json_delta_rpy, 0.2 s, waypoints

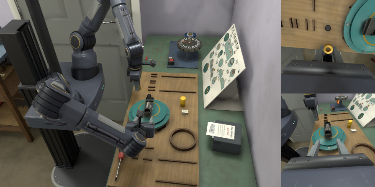R 453 -238 134, 1 91 -42, 100 -1 0, 52. L 378 39 85, 0 0 -100, 1 -100 0, 29. Base. Camera 605 -986 958, -15 74 -66, 99 15 -6

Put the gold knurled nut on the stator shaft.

{"right": {"position": {"x": 0.3, "y": -0.2, "z": -0.2}}, "left": {"position": {"x": 8.5, "y": -16.0, "z": 22.4}, "rotation": {"roll": 0.1, "pitch": 0.0, "yaw": 14.0}, "grip": 0.00}, "base": {"forward": 0.0, "left": -0.2, "turn_left": 0.0}}
